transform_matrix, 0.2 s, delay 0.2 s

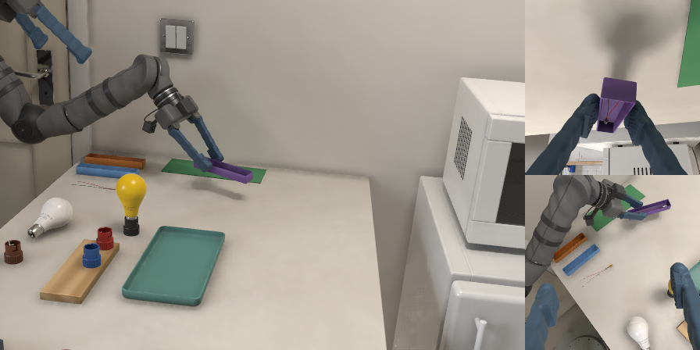R 419 -92 356, 44 52 -73, 75 -66 -3, 124. L 708 91 75, 61 -31 -73, 56 82 12, 29. Camera 744 -1368 597, 6 93 -35, 100 -4 7
right matrix: 0.501 0.747 0.436 0.419 0.534 -0.664 0.524 -0.092 0.681 -0.030 -0.732 0.356; gripper: 0.124
left matrix: -0.558 0.562 0.610 0.708 0.484 0.818 -0.312 0.091 -0.674 0.121 -0.728 0.075; gripper: 0.029

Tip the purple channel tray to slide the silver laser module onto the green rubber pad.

right matrix: 0.501 0.748 0.436 0.419 0.534 -0.663 0.524 -0.092 0.681 -0.030 -0.731 0.356
left matrix: -0.281 0.685 0.673 0.758 0.886 0.454 -0.092 0.072 -0.369 0.570 -0.734 0.102; gripper: 0.000
